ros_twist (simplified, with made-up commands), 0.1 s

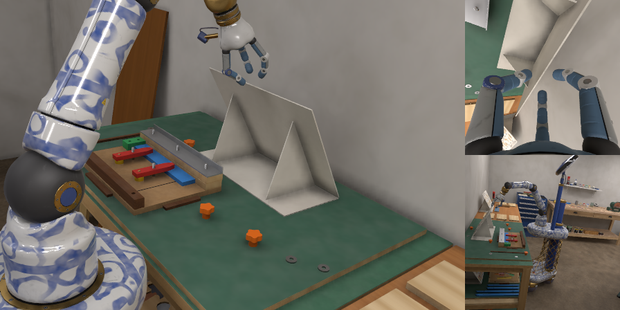R 639 223 317, 49 -4 -87, 87 -6 49, 40, tips 0 -28 147, 24 14 147, -25 14 146. Base. Camera -130 -656 593, 59 71 -39, 79 -61 8

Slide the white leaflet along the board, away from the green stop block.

twist: {linear: {x: -0.004, y: 0.012, z: 0.005}, angular: {x: 0.00, y: 0.00, z: 0.00}}
gripper: {position: 0.040}
thumb: {thumb_x: 0.000, thumb_y: 0.000, thumb_z: 0.000}
index: {index_x: 0.000, index_y: 0.000, index_z: 0.000}
middle: {middle_x: 0.000, middle_y: 0.000, middle_z: 0.000}
cmd_vel: {linear: {x: 0.000, y: 0.000}, angular: {z: 0.00}}
